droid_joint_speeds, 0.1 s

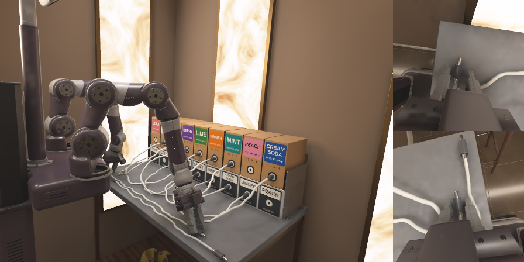R joints 27 14 63 90 -93 26 152, 326 -436 24, 0 -49 -87, -100 0 0, 29. L joints 0 6 66 95 -61 29 146, 320 284 29, -5 42 -91, 100 -3 -7, 34. Torso joints 673. Base. Camera -201 -951 488, 69 71 -16, 72 -69 5

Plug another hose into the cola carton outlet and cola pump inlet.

[0.00, 0.06, 0.07, -0.11, -0.05, 0.00, 0.05, 0.69, -0.02, 0.06, 0.09, -0.11, -0.06, -0.01, 0.09, 0.63, 0.000, 0.000, 0.000, 0.00]
